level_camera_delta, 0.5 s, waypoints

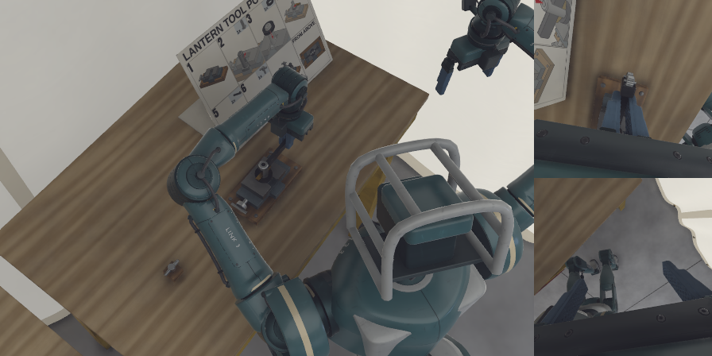R 423 954 815, 0 100 0, 91 0 42, 110. L 49 1150 788, 0 100 1, 81 0 -59, 9. Base. Camera 2096, 0 86 51, 100 0 0

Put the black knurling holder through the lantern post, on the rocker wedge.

R500500500 L484499477500500500491 B500500500
